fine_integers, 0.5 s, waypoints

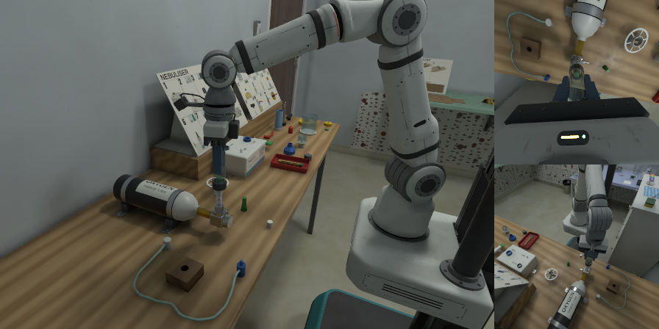R 504 267 206, 0 -1 -100, 32 -95 1, 28. Camera 192 828 532, 35 -82 -45, -91 -41 4
50353,26726,20646,30928,5122,-12,2827

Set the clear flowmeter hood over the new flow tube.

50394,26747,14935,30934,5124,19,0
